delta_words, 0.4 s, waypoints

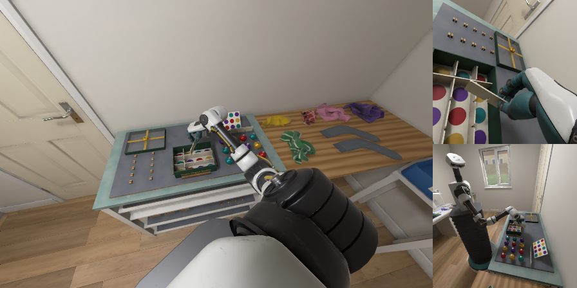R -115 590 538, -8 100 3, -96 -9 25, 0, tips 15 42 124, 24 54 125, 6 55 125, -10 42 56, -22 42 51. Base. Head -42 49. Camera 717, 0 75 66, 100 0 0

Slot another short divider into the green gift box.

R left 10 down 1 near 59 tipnear 1 ccw 26t501515494i498492497m499493496r500499501l500500500 B500500500
